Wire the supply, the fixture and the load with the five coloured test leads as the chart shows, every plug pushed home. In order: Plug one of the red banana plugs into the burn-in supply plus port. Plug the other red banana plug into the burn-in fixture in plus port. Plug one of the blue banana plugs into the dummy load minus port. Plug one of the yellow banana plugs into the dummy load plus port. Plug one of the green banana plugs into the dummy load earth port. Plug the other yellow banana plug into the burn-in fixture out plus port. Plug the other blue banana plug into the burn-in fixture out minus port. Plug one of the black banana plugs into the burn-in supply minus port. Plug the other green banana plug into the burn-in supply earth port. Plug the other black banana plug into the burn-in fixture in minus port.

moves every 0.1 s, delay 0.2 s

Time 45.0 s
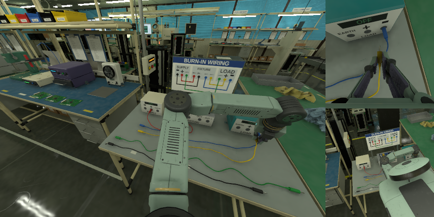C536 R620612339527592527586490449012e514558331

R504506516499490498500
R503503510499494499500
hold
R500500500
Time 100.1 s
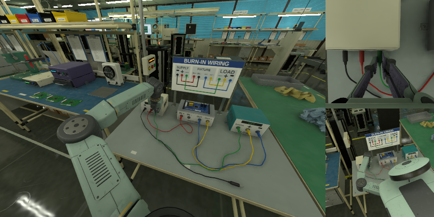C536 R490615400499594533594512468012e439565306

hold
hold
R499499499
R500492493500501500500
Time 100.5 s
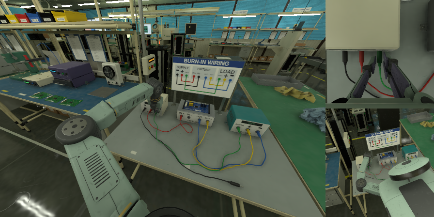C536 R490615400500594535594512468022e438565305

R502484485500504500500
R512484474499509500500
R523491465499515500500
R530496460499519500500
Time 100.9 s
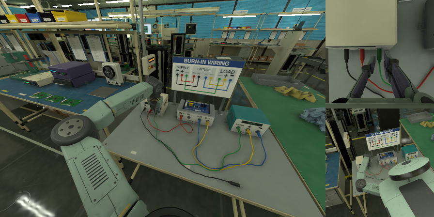C536 R491611396501594535593512465022e436563302

R530496460499520500500
R531496459498520500500
R531496460498519500500
R532497458498520500500e495507496
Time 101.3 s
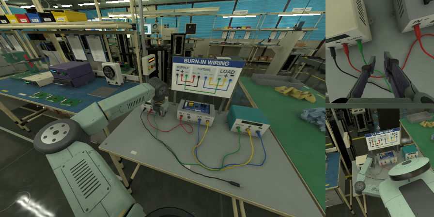C536 R502609380509594533581512442022e432563297

R531498459498520499500e497507498
R532499458498520499500e498505499
R532500458498520499500e500504501
R532501457498520499500e502505504
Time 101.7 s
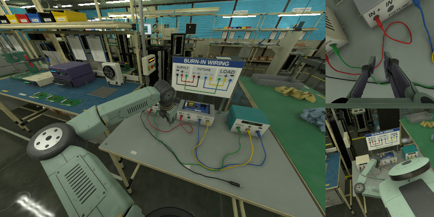C536 R515608363518595527562511422022e430564295

R532503457498520499500e504507507
R532503458498519499500
R532505458498520499500
R532506457497520499500
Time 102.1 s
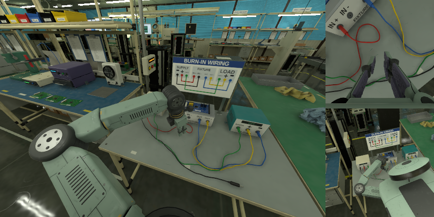C536 R528608346525595520538509408022e431567298

R532507457497520499500
R532508457497520498500
R532509457497520498500
R532510456497520498500
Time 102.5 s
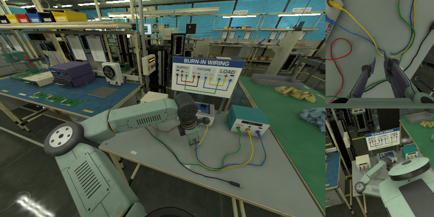C536 R540611328530595509512506401022e436569304

R532510457497519498500
R531510457497519498500
R529509460497518499500
R522507469498514499500
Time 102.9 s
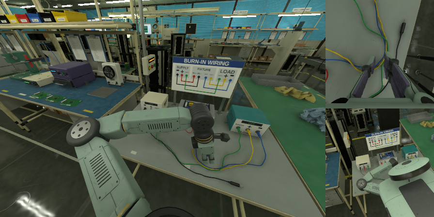C536 R552614313533594499488503401022e442571311

R516505478498510499500
R508502489499505499500
R503500496
hold
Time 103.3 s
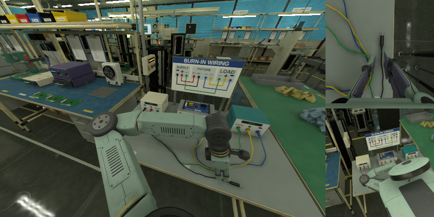C536 R562618298533594488466500406022e454572320

hold
R509503498500500501500
R517505495501499502500
R522509493501499503500
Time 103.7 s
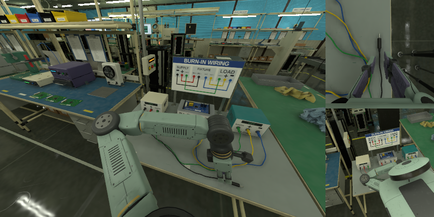C536 R562617298533594488466500406022e453572319

R520511494501499503500
R515513495501500502500
R509512497
R503508499
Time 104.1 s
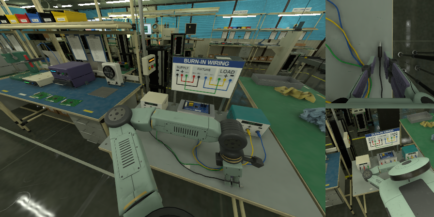C536 R571621295529595490467500406022e467568326

hold
hold
R500501500500500500478
hold
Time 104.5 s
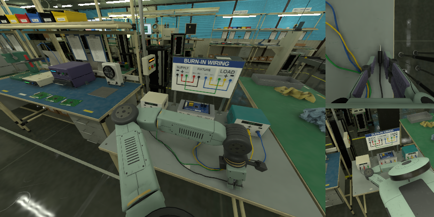C536 R572624295529595490467500406022e468568327

hold
hold
hold
hold
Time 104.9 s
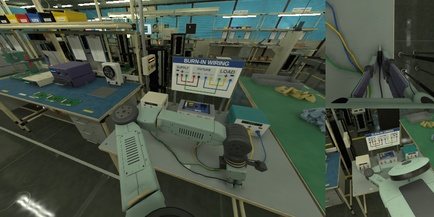C536 R572624295528595490467500406013e468568327

hold
hold
R497493502501495500500
R494485505501491500500
R490480514502486500500
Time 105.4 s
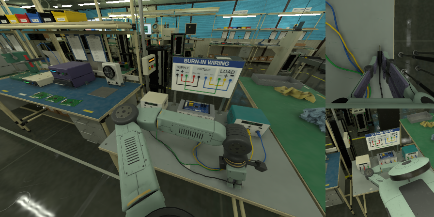C536 R572624295529595490467500406012e467568326

R487479524502483501500
R485479533502480501500
R485480536502480500500
R484481538503479500500
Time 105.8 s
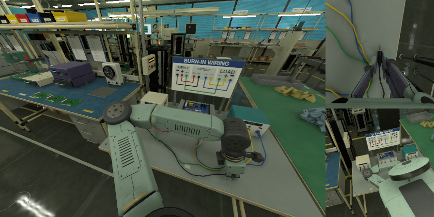C536 R568617300529596498484502401012e462563323

R483482538503480500500
R483483538503480500500
R483486539502479500500
R483491538502480500500e490493490
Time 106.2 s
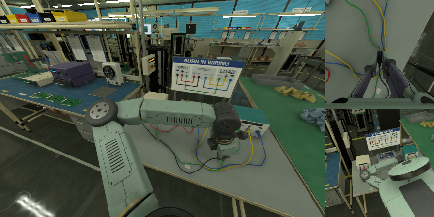C536 R562609315529595509513505401012e455557317

R483494539502480500500e492495492
R483497539502479499500
R483500538501479499500
R483504539501479498500
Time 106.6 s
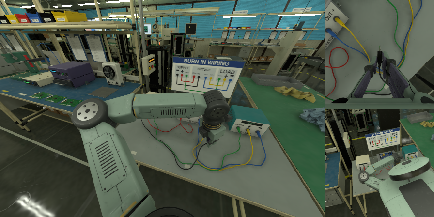C536 R554604333524595520544507410012e449554312

R483508538501480498500
R483511539501480498500
R483513538501480498500
R483515538501480498500
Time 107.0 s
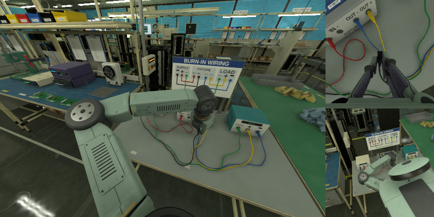C536 R547607349520594527568506427012e448554310

R483515538500480497500
R488514537500480497500
R493512534501481498500
R499510527501485498500
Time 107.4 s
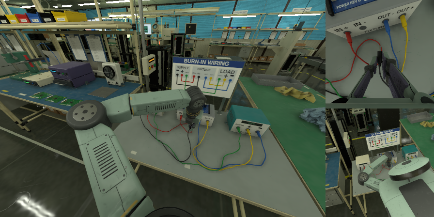C536 R540612365515594531586503449012e448556311

R503506518501489498500
R503503509
R502501503500498500500
hold
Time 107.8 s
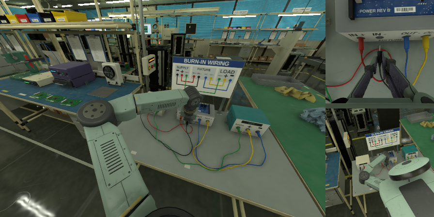C536 R540616375511593535595501467012e452557315

hold
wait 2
R501499501
R502499502499500500500
R502499503498500501500
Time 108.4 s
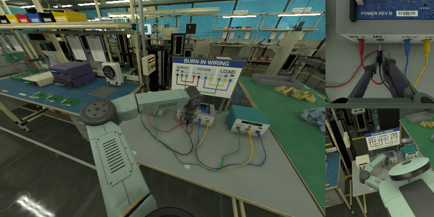C536 R540616375510593535595501468012e452557315

R502499504498500501500
R502498504498500501500
R502498504498500501500
R502499504498500501500
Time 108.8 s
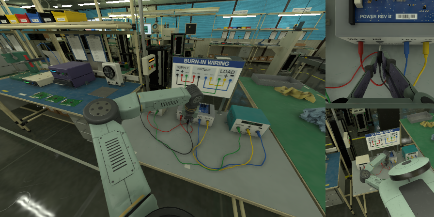C536 R541616377509594532595501468012e455557316

R502500505
R502500506
R502500506
R502500506
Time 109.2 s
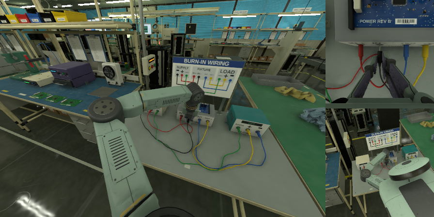C536 R542615379509595530595502468012e457557318

R502500506
R502500507
R502500507
R502500507
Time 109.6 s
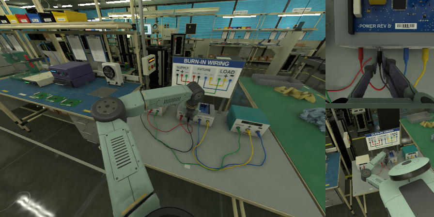C536 R543615381508595530595502468012e458557319

R503500509
R503500509
hold
hold
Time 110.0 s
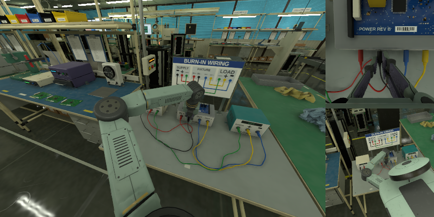C536 R543615382508595529595502468012e460557320

R501500502
R500500501502500499510
R500500500
hold
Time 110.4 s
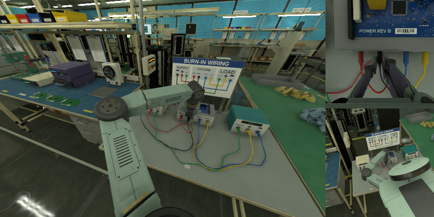C536 R543615382508595530595502468013e459557320

hold
R500498499500500500540
R498489494500500500540
R495479486500500500540
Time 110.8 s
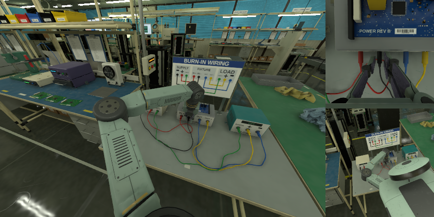C536 R543615382509595530595502468026e459557319

R492471473500500500540
R489466463500500500540
R487464457500500500540e478492480
R486463456500500499540e478501483
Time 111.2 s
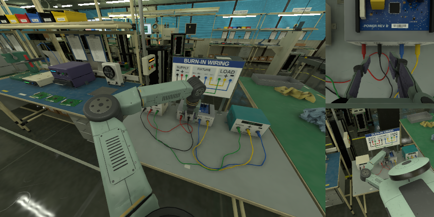C536 R540605372509595531595502468059e454551314

R487466457499500499540e480498482
R487467460499500500540e485489481
R490473467499500501535
R493480476
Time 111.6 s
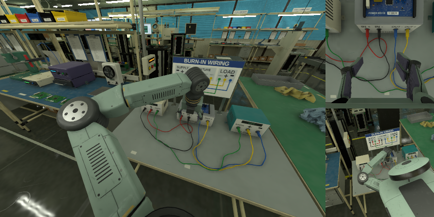C536 R535590355510594531595501467094e445549306

R497491488
hold
hold
hold
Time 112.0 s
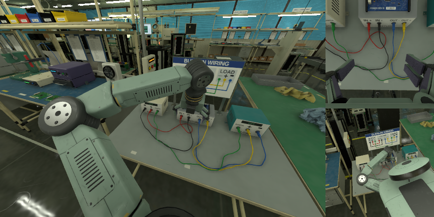C536 R533585349509595531595501468120e443547302

R500500500
hold
hold
hold
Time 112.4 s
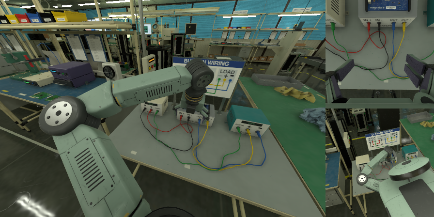C536 R533585349509595530595501468120e443547302

hold
hold
hold
hold
